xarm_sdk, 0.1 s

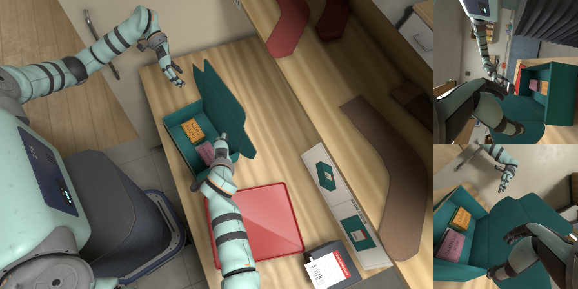R 473 -80 167, 36 16 -92, 45 83 33, 60, tips 13 3 105, 18 75 105, 3 76 105. L 484 215 198, 41 -47 -78, 42 86 -30, 60, tips 12 -3 105, 18 -76 105, 3 -76 105. Base. Camera 281 -315 912, 23 33 -92, 85 -53 2
right.set_servo_cartesian([472.9, -80.3, 167.2, 160.5, 12.9, 146.9])
right.set_gripper_position(632)
right.move_thumb(12.6, 2.9, 104.6)
right.move_index(17.6, 75.2, 105.4)
right.move_middle(3.5, 75.7, 105.1)
left.set_servo_cartesian([484.4, 214.5, 197.8, -158.7, 33.4, 166.3])
left.set_gripper_position(635)
left.move_thumb(12.4, -2.8, 104.7)
left.move_index(17.7, -75.6, 105.4)
left.move_middle(3.2, -75.7, 105.2)
base.move(0.0, 0.0, 0.0)

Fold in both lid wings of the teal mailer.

right.set_servo_cartesian([478.3, -96.8, 175.2, 158.1, 18.3, 160.7])
right.set_gripper_position(636)
right.move_thumb(12.7, 2.6, 104.6)
right.move_index(17.6, 75.4, 105.4)
right.move_middle(3.0, 75.8, 105.1)
left.set_servo_cartesian([484.3, 214.2, 197.5, -158.6, 33.3, 166.3])
left.set_gripper_position(640)
left.move_thumb(12.5, -2.7, 104.7)
left.move_index(17.7, -76.1, 105.1)
left.move_middle(3.3, -76.2, 105.2)
base.move(0.0, -0.2, 0.0)
